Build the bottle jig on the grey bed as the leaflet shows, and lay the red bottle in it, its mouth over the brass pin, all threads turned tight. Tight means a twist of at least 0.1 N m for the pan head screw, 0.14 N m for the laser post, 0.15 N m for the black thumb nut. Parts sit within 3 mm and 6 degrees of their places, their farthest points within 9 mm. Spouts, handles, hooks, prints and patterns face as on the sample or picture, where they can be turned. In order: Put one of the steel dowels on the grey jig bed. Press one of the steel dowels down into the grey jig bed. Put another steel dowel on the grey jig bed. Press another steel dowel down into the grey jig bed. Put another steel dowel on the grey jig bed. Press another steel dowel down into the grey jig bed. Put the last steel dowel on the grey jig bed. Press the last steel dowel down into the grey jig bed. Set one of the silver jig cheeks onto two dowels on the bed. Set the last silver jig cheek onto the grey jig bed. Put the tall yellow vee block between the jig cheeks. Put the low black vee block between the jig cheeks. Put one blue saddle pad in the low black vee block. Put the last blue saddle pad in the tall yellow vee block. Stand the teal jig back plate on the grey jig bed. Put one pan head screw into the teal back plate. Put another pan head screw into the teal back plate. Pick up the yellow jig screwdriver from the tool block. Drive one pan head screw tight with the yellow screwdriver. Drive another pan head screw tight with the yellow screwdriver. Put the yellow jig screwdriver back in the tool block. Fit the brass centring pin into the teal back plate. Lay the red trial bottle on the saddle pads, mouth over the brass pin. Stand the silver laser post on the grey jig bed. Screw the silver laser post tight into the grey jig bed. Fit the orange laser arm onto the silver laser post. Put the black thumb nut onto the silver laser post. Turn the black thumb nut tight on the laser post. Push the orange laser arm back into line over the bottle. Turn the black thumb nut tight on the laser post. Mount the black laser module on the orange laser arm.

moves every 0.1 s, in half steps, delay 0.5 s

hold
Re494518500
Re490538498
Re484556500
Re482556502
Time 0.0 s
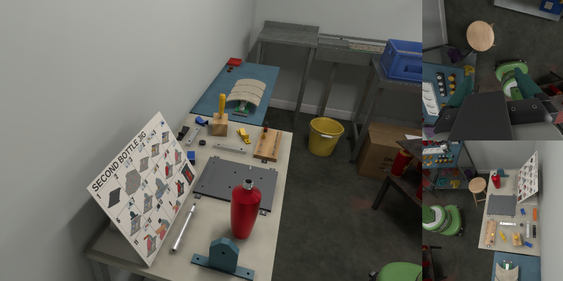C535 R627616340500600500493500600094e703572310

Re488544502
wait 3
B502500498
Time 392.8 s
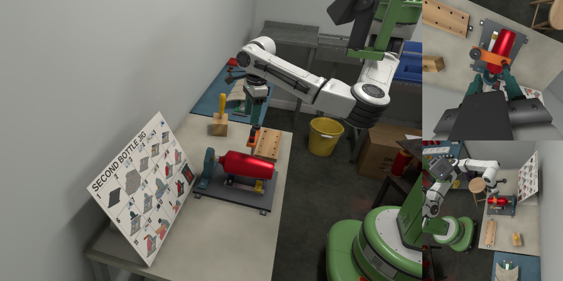C535 R542629473500600500522500402053e603586417

hold
hold
hold
hold
hold
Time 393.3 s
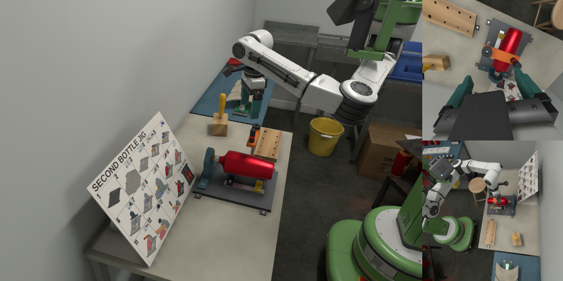C535 R541627478500600500522500402094e597586420

hold
hold
hold
hold
hold
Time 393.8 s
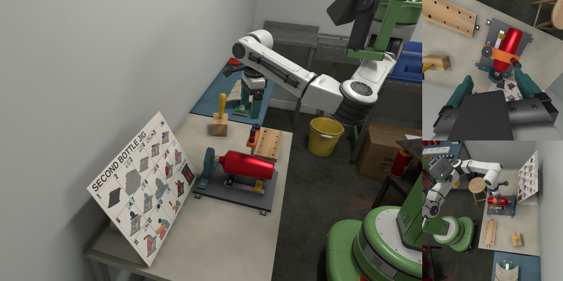C535 R541627478500600500522500402094e597586420

hold
hold
hold
hold
hold
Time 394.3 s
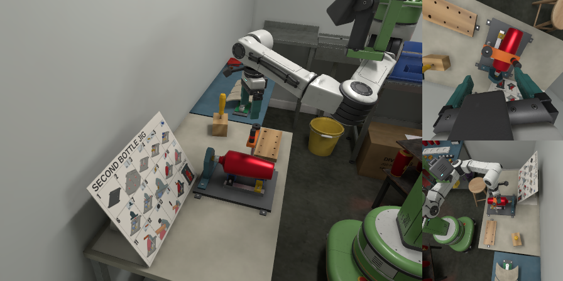C535 R541627478500600500522500402094e597586420

done
